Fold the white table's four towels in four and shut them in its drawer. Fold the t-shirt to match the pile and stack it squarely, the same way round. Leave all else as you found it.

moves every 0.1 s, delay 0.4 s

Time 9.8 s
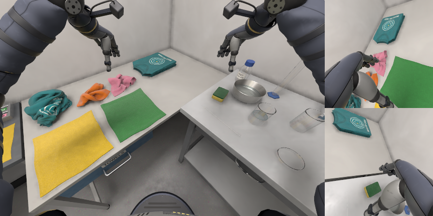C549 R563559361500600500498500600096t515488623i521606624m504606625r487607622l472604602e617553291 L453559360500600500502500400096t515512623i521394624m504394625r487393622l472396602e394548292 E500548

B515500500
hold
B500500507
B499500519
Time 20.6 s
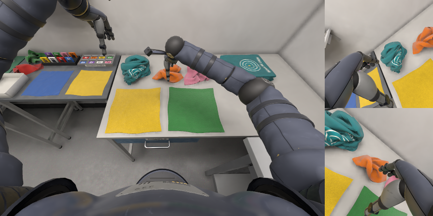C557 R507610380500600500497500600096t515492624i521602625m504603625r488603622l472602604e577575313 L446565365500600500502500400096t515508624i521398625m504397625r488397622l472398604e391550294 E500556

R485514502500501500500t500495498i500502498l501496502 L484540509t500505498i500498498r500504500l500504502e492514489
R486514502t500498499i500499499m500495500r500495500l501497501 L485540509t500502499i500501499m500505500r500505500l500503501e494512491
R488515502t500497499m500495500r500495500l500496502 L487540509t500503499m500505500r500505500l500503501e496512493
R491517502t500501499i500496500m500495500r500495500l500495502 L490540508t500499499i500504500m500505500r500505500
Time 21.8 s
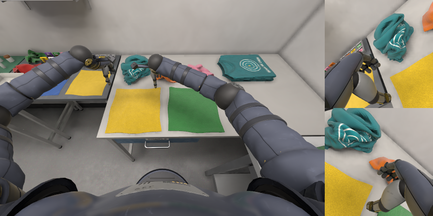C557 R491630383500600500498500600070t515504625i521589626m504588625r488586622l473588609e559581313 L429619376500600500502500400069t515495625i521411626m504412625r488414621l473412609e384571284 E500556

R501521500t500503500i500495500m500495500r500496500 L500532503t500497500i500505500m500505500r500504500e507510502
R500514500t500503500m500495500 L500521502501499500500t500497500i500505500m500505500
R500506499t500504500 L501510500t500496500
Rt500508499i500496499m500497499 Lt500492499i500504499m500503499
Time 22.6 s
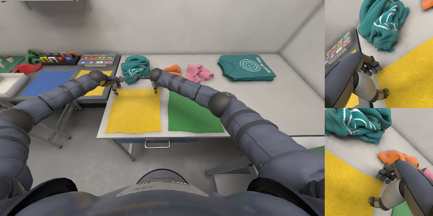C557 R491646383500600500498500600046t515516625i521577626m504577625r488577622l473579609e556589310 L429646379500600500503500400045t515484625i521424626m504423625r488423622l473421609e390582285 E500556

R500502501m500501500 L500501500m500499500
R500505501t500499500 L500504501
R500507501 L500507501
R500507501 L500508501
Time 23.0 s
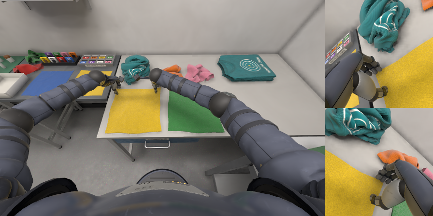C557 R491646383500600500498500600041t515519625i521576626m504575625r488577622l473579609e556589310 L429646379500600500503500400041t515481624i521424626m504425625r488423622l473421609e390582285 E500556

R500506501 L500507501
R500507501 L500507501
R500505501 L500505500
hold
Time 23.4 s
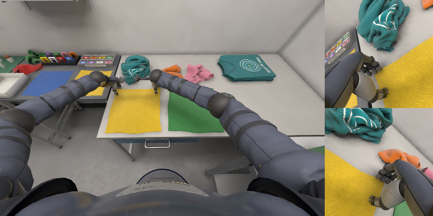C557 R491648383500600500498500600044t515517625i521576626m504576625r488577622l473579609e556589310 L429648379500600500503500400044t515483624i521424626m504424625r488423622l473421609e390583285 E500556

Ri500500499m500501500 Li500500499
hold
Rt500502499i500499499m500500501r500499500l500499500 Lt501499500i500502499r500501500
Rt500508499i500497500m500499500r500494500l500494500 Lt501493500i500504500m500501500r500506500l500506500
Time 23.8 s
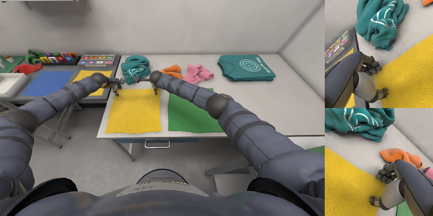C557 R491650384500600500498500600044t515517625i521576626m504576625r488577622l473579609e554590310 L428650380500600500503500400044t515483624i521424626m504424625r488423622l473421609e391584286 E500556

Rt501521496i500490499m500495499 Lt502478496i500511499m500506499
Rt503532491i500484497m500492498r500495500 Lt503465489i500518496m500510497r500505500
Rt503530490i500483496m500490498r500496500l500496500 Lt503467488i500518496m500511498r500505500l500504500
Rt503524490i500484496m500490498r500494500l500494500 Lt502477490i499515496m500510498r500507500l500506500
Rt501508497i500491498m500493499r500493500l500493500 Lt501493498i499508498m500506500r500507500l500507500
Rt501509496i499489497m500494499r500494500l500494500 Lt501491497i499511498m500505500r500506500l500507500
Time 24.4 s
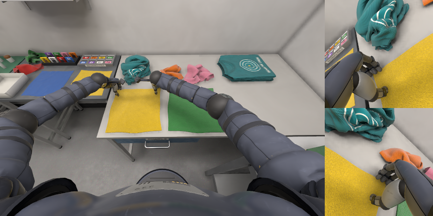C557 R491650384500600500498500600034t515524624i521572625m504574625r488573622l472574609e554590309 L428650380500600500503500400034t515476624i521428625m504426625r488427622l473426609e391584286 E500556

Rt500507498i499490498m500497500r500495500l500495500 Lt501494498i500510498r500505500l500505500
Rt502516492i499484495m500494499r500496500l500496500 Lt502484492i500516495m500507498r500504500l500504500
Rm500494499r500496500l500496500 Lt502484493r500504500l500504500
Rt503523487i499480492m500492498r500497500l500497500 Lt503477488i499520493m500508498r500503500
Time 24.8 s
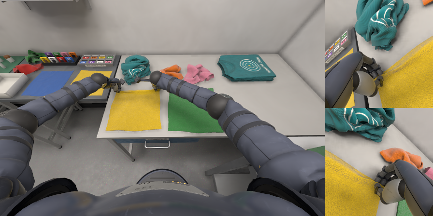C557 R491650384500600500498500600001t517547618i521562623m504563623r488566622l472568609e554590309 L428650380500600500503500400001t517454618i520438623m504438623r488434622l472432609e391584286 E500556

Rt503524486i499479492m500492498r500497500l500497500 Lt503476486i499521491m500508497r500503500l500503500
Rt503525485i499478491m500492497r500497500 Lt504475485i499523491m500509497r500503500l500502500
Rt503525485i499477491l500498500 Lt504474484i499524490r500503500l500503500
Rt504526484i499476490m501491496r500497500l500497500 Lm501509497
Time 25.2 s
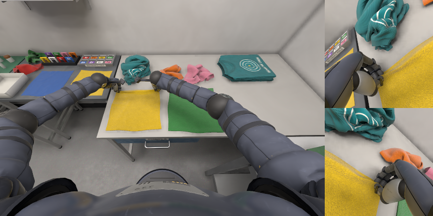C557 R491650384500600500498500600000t517547619i521561624m504559623r488560622l472562609e554590309 L428650380500600500503500400000t517454619i521439624m504441623r488440622l472438609e391584286 E500556

R501501500t505526484m501492497 Lt503473484i497524490m501509497r500502500l500502500
Rt505527484i501475490m501491497 Lm501510496r500502500l500502500
Ri492479491r500498500l501498500 Lt505474484m501510496r500502500
Rt501528483m501491496 Lt508473484i501523490m501512495r500502500l500502500
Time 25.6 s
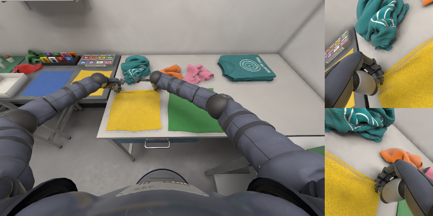C557 R491650384500600500498500600000t516548619i518561625m503557623r488557622l472559609e554590309 L428650380500600500503500400000t517453619i523439625m503443623r488444622l472442609e391584286 E500556

Ri492477490m501491496r500498500l500498500
hold
Rt502528482r500499500l500499500 Lt507472483i498523489m502513494r500502500l500501500
R501500500i494475489m501490496r500499500l500499500 Lm502513494
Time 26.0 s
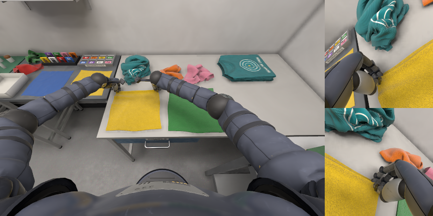C557 R490650384500600500498500600000t519548620i527558625m504555623r488555622l472557609e554590309 L429650380500600500503500400000t511452619i517442625m503442625r488446622l472444609e391584286 E500556

R501496498500500500500 L500496498i497524489l500501500
R501490495501500500500t503528482r500499500l500499500 L500489495501500500500t507472482m501513494
R501482492503500500500i497473488e515495503 L499482492503500500500l501501500
R501476488504500500500r500499500 L499477488504500500500m501514494r500501500
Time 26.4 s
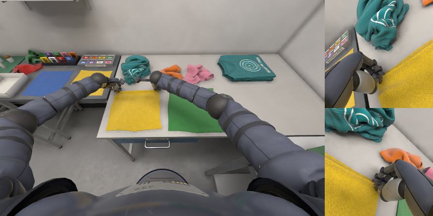C557 R491650384500600500498500600000t518549620i525559626m504555624r488553622l472555609e554590309 L428650380500600500503500400000t514451620i522443625m503442625r488447622l472446609e391584286 E500556

R502475485504500500500t504529481m500489495l500499500 L500475485504500500500l500501500
R501477484504500500500i497473487 L500476484504500500500i498525488
R501478483504500500500r500499500 L499477483504500500500t507471481l500501500
R501479482504500500500 L499478482504500500500
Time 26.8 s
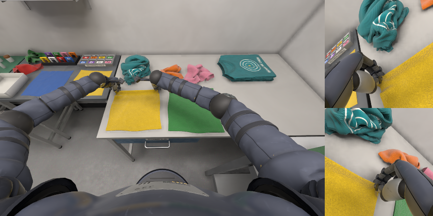C557 R491646382500600502498498600000t517549620i522560626m504556624r488552622l472554609e558589310 L429646377500600502502502400000t514451620i522442625m503443625r488449622l472447609e388583283 E500556

R501481480504500500500m502489495 L499481480504500501500e486489485
R501484479503500500500 L500484479504500500500
R501491486502500499500 L500490486
L499496495
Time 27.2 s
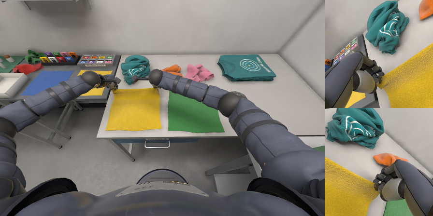C557 R491635375499600509498491600000t517549620i522560627m503555624r488551622l472553609e565588310 L429635371500600509502509400000t513451620i521443626m502443626r488450622l472448609e382580277 E500556

hold
hold
L499500500
hold
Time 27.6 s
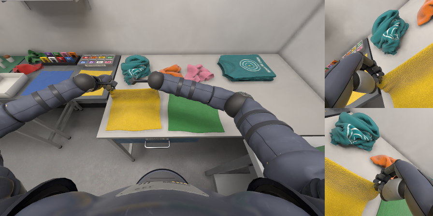C557 R491628368499599514498486599000t518549620i522560627m504555624r488550622l472553609e569588310 L430629364500599514502514401000t513451620i521443626m502443626r488450622l473448609e377576272 E500556

hold
R501494489502500501500e505498500 L499494489502499501500
R501489478504500501500e509499499 L500489479504499501500
R502488473504500500500 L500488473505500500500
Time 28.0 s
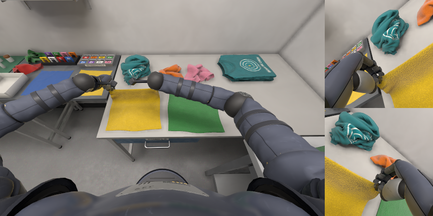C557 R491629367500599514498486599000t518549620i522560627m504555624r488550622l472553609e569588310 L430629363500599514502514401000t513451620i521443626m502443626r488450622l473448609e377576271 E500556

R501492472504500499500 L500491472505500500500
R501497473504500500500 L500497472505500500500
R501502473504500500500 L500502473504500500500
R501505473505500500500e503507495 L500505473504500500500r500501500
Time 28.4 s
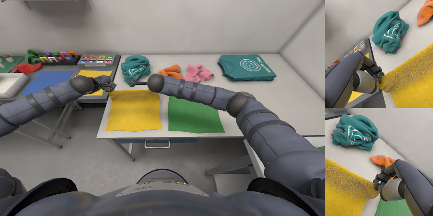C557 R492626363499599517498483599000t518549620i522560627m504555624r488550622l472553609e572588309 L430626359499599517502517401000t513451620i521443626m502443626r488450622l473448609e375575267 E500556

R501507472505500500500e502507495 L500507472505500500500
R502508473504500500500 L500509473505500500500
R502511475504501499500 L500511475504500500500
R501515478504501499500 L500515477504500500500
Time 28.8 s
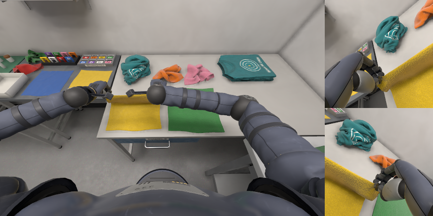C557 R492625350499597524498476597000t518550620i522560627m504555624r488550622l472553609e574592307 L430625346499597525502525403000t513451620i521443626m502443626r488450622l473448609e370572256 E500556

R500518479504500500500 L500519479504500500500
R501520480504500500500e500512492 L500521480504500500500
R501522481505500500500e500511492 L500522482505500500500
R501524484505500500500e499512491 L500523484505500500500
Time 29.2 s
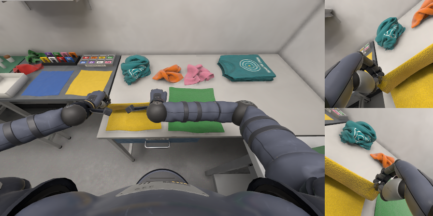C557 R493628340499595531498469595000t518550620i522560627m504555624r488550622l472553609e575595305 L431628336499595531502531405000t513451620i521443626m502443626r488451622l473448609e368570251 E500556

R501524486504500500500e499512491 L500524486504499500500
R501519490503500500500 L500520490503499500500
R501513494502500500500 L500514493502500500500
R500507497 L500507497
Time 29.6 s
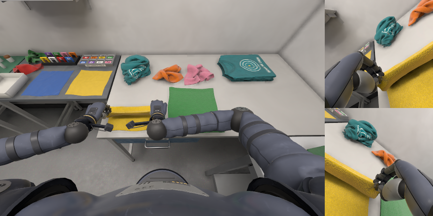C557 R493636331499593537498463593000t518550620i522560627m504556624r488550622l472553609e574601301 L431637328499593538502538407000t513451620i521443626m502443626r488451622l473448609e368572246 E500556

hold
hold
hold
Rt503526484i497475488m500489495 L499500500t507474485i499523490r500499500
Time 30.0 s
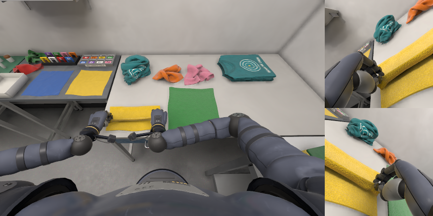C557 R493645327498591542498458591000t518550620i522560626m504556625r488550622l472553609e574605298 L431645323499591542502542409000t513451620i521443626m502443626r488451622l473448609e369576245 E500556

R501500500t500512495i498483494m500494498r500503500l500503500 Lt505487494i499515494m502508496r500496500l500497500
R501501499t498491503i498496498m500502500r500508500l500507500 L499500499t503508503i500501499m502499499r500492500l500491500
Rt497484504i498501499m501505500l500509500 L500501498t502516504i501497499m502496499r500492500
R500501499t497479504i498503498m501509500r500511500l500510500 L500501498t502521504i500494499m501494499r500489500l500489500
R500501498t498480502i499506499m500508500r500508500l500508500 L500501498t502520503i500493500m501493500r500491500
Rt499490501i500506500m500506501r500508500l500507500 Lt501510501m500494501r500492500l500493500
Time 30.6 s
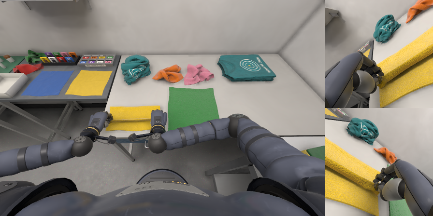C557 R493645326498591542498458591000t518549620i523560627m503555625r488551622l472553609e574605298 L431645323499591542502542409000t513451620i520442626m502443626r488450622l473448609e369576245 E500556

R500501498t500493500i500506500m500505500r500506500l500506500 L501500498t500505500i500495500m500494500r500494500l500494500
R500501498i500506501m500505501r500506500l500506500 L501500498t499502500i500495500m500495500r500494500l500493500
Ri500504500m500504500 Lt499502500
Rt500499500 L500501499m500498500
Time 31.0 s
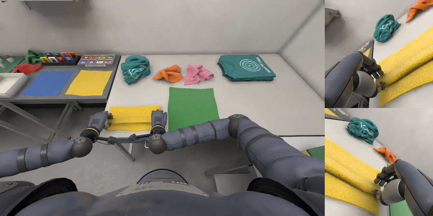C557 R493646326499591542498458591018t515530624i521562625m504563625r488562622l472564609e574606297 L431646322499591542502542409018t515470624i521437625m504437625r488438622l473436609e369576244 E500556

hold
hold
hold
R500500500497500500500t500499500i500501500m500501500r500502500l501502500 L501499502497500500500t500501500i500499500m500499500r500499500l500499500
